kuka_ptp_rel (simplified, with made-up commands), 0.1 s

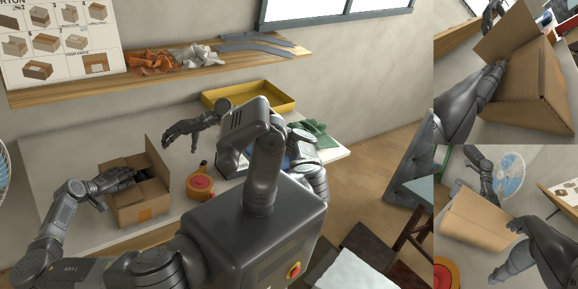R joints 63 51 -58 79 116 -57 -58, 555 -213 967, 14 32 -94, 35 87 35, 96, tips 15 -12 123, 21 106 124, 4 106 126, -13 107 121, -28 104 102. L joints 58 32 -67 74 110 -40 -59, 557 47 860, 13 -36 -92, -30 87 -39, 29, tips 56 -104 74, 27 -143 97, 4 -153 102, -17 -145 98, -40 -123 85. Torso joints 309. Base. Camera -310 439 1805, 57 -56 -60, -64 -76 10

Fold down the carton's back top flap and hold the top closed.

R: PTP_REL {A1 -0.01, A2 -0.08, A3 -0.08, A4 0.30, A5 -0.22, A6 0.25, A7 0.34}
L: PTP_REL {A1 -0.06, A2 -0.06, A3 0.03, A4 -0.11, A5 0.02, A6 -0.01, A7 -0.11}
